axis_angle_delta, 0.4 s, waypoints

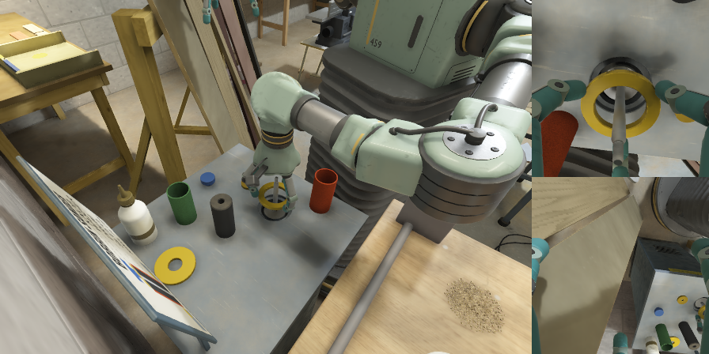R 358 -363 306, 0 0 -100, 0 100 0, 142, tips 0 -82 147, 71 41 147, -71 41 147. L 449 86 50, -2 1 -100, 87 -50 -2, 76, tips 0 46 146, 40 -23 146, -40 -23 146. Base. Camera 677 446 523, -35 -62 -71, -88 48 1

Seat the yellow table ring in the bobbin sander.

right position: 0.0 0.0 0.0; rotation: -0.69 -0.73 -0.05 0.1
left position: 0.0 0.1 -1.4; rotation: -0.07 -1.00 0.07 0.4; gripper: 6.1; thumb: 0.0 -0.5 -0.1; index: -0.7 0.4 -0.1; middle: 0.7 0.4 -0.1
base: 0.0 0.0 0.0
